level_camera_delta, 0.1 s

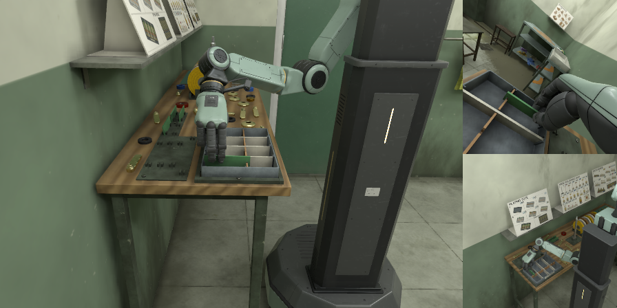R -33 356 746, -1 100 -9, -2 -9 -100, 0, tips 19 47 148, 31 64 150, 8 65 149, -13 51 67. Base. Camera 407, 1 43 90, 100 -2 0

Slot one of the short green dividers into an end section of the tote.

R500506500500500500500t502519493i498491496m499493496r500500500
